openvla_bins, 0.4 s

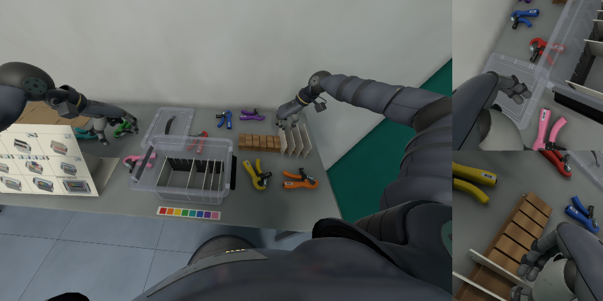R 272 -103 692, 24 59 77, -97 8 24, 11, tips 15 20 125, 21 45 119, 5 46 118, -10 40 66, -21 39 59. L -351 -49 503, -12 70 71, -61 51 -61, 75, tips 15 -2 124, 24 -92 125, 6 -92 125, -10 -40 66, -21 -39 59. Base. Camera 622, 0 -59 -81

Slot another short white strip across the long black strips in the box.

124 138 141 128 128 128 30 128 128 128 128 128 128 128 128 128 128 128 128 128 128 128 128 128 128 128 128 128 199 128 128 128 128 128 128 128 128 128 128 128 128 128 128 128 128 128 128
